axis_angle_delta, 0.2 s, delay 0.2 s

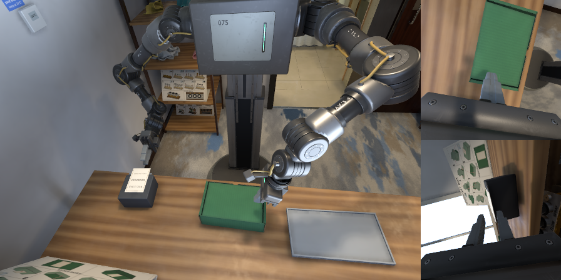R 406 -397 86, 99 9 -14, -14 -1 -99, 24. L 571 82 145, 0 -34 -94, -100 1 0, 0. Base. Camera 949 57 817, -67 -18 -72, -16 98 -10

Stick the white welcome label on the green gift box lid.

right position: 2.7 0.3 -0.4
left position: 0.0 0.0 0.0; gripper: 0.0
